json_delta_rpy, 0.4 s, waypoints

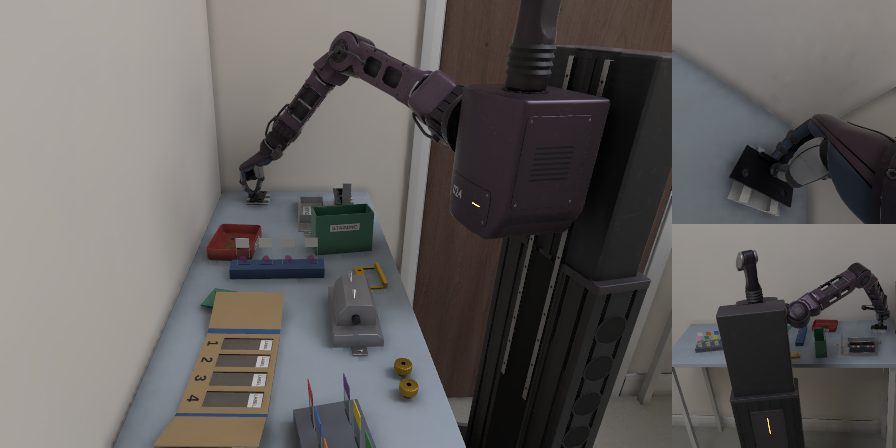R 428 -584 27, 0 0 -100, 91 -41 0, 2, tips 12 30 104, 20 44 105, 6 45 106, -8 34 53, -18 33 48. Base. Camera 521 642 476, -24 -88 -41, -97 25 3

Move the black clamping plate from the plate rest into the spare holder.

{"arm": {"position": {"x": 0.5, "y": 0.0, "z": 15.2}, "grip": 0.00, "thumb": {"thumb_x": 0.9, "thumb_y": 11.6, "thumb_z": -3.8}, "index": {"index_x": -0.7, "index_y": -3.3, "index_z": -1.3}, "middle": {"middle_x": -0.8, "middle_y": -7.2, "middle_z": -3.6}, "ring": {"ring_x": 0.0, "ring_y": 0.0, "ring_z": -1.9}, "little": {"little_x": 0.5, "little_y": 0.0, "little_z": -2.8}}, "base": {"forward": 0.1, "left": 0.0, "turn_left": 0.0}}
